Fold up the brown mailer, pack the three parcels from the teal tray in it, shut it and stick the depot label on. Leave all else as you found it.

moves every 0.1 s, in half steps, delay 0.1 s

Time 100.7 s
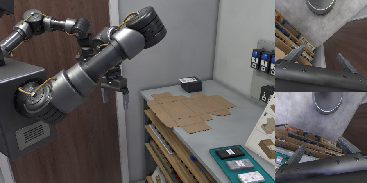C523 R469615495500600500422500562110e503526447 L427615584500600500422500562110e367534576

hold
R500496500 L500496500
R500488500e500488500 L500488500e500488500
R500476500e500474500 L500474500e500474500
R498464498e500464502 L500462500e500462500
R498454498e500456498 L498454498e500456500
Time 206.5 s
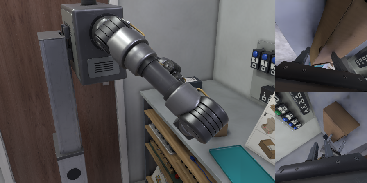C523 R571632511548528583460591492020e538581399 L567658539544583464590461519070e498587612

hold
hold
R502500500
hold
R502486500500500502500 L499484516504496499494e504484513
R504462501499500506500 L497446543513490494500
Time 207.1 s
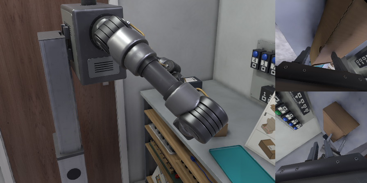C523 R571632511548528583460591492020e538581398 L567658539544583464590461519070e498586613

R508458501496504513497 L497428582524480488481
R512474502492510524500 L494446619535470482500
R515496504489512532500 L491470641543464477484
R518506501488512535500 L491480650547462476500e479488542
R520512501488510535495 L491482650545462476493e478490538
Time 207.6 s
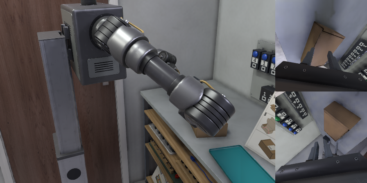C523 R573626511547540579445583490017e542574397 L565646562558581495579445525038e495580624

R520514501488512535500 L493484649541464477500e476488538
R518516499488512537500 L492488647537470482500e480476540
R516516499490512536500 L495492649534474484500e489460540
R516516501490512534497 L496496645528476485500e498448537
R516516501488512535500 L497498642526478486500
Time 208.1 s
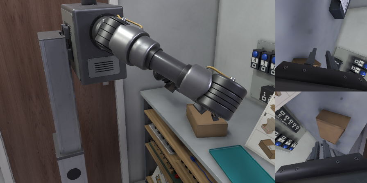C523 R579630511537563568419558490008e552564403 L563643605567561542559422521031e490571636

R516516499488512537500 L497498642524478486500
R516516499488512537500 L497500640524478488500
R516516499488512535500 L497504638520482488500
R514514502488512535500 L500514636515488491500
R512514502488512535492e528480546 L504526633511492494500
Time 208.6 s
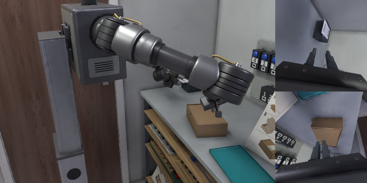C523 R583634511521579557405529495008e560559413 L563644642563543565546412513031e491561640

R514516502488512535500e526480546 L507536627e498506500
R512512500490510528500 L506532598e487516506
L502518548e485514509
L499506508e494506503
R497498496500500500500 L497500494
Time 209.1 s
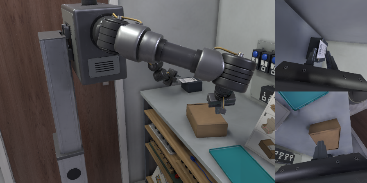C523 R586637512507586550400507502000e564556421 L564650666562539568544411511031e490563641

hold
hold
hold
hold
hold
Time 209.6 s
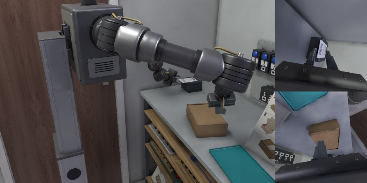C523 R586636511507586550400507502000e564556421 L564650666562539568544411511031e490563641

hold
hold
hold
hold
hold
